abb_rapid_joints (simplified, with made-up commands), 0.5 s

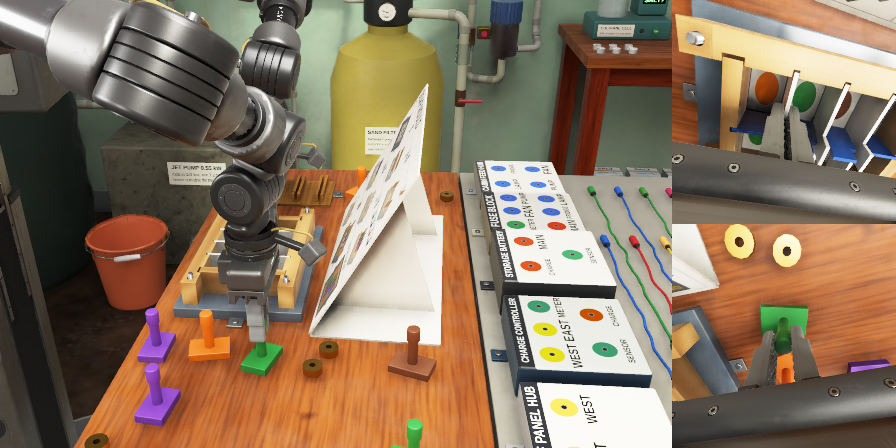R joints 83 41 -121 115 -59 -19 -13, 406 -289 58, 0 0 -100, -12 -99 0, 16. L joints 80 -4 -115 95 -67 -12 2, 403 -2 54, 0 0 -100, -11 -99 0, 3. Torso joints 828. Base. Camera 507 -1091 624, 1 89 -45, 100 -2 -2
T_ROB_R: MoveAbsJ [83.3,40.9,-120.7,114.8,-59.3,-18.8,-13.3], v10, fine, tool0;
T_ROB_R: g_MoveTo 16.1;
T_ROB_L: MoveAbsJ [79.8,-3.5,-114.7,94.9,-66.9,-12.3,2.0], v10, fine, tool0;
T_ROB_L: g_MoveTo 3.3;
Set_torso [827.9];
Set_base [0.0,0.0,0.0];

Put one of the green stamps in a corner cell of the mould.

T_ROB_R: MoveAbsJ [89.7,42.2,-118.7,121.4,-64.9,-14.8,-7.5], v100, fine, tool0;
T_ROB_R: g_MoveTo 12.1;
T_ROB_L: MoveAbsJ [80.0,-3.4,-114.5,95.3,-67.1,-12.3,2.3], v10, fine, tool0;
T_ROB_L: g_MoveTo 16.3;
Set_base [0.1,0.0,0.0];
